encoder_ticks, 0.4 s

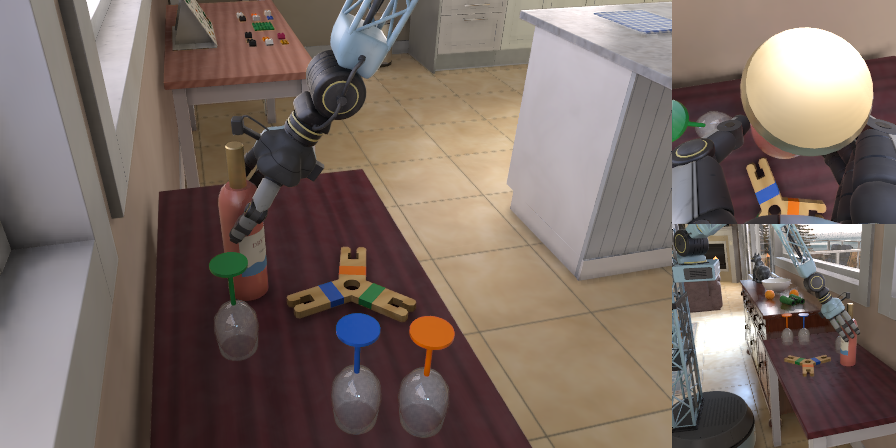R joints 45 60 14 95 134 7 -77, 781 -416 173, 56 -9 -82, -13 -99 2, 91, tips 0 -58 176, 30 55 178, 0 55 178, -30 55 178. Torso joints 701. Camera 742 450 695, -12 -83 -54, -99 14 0
2559,2734,2208,3134,3576,2131,1172,91,0,-58,176,30,55,178,0,55,178,-30,55,178,701

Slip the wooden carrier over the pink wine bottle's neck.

2559,2712,2196,3167,3576,2148,1176,86,0,-53,176,30,53,178,0,53,178,-30,52,178,701
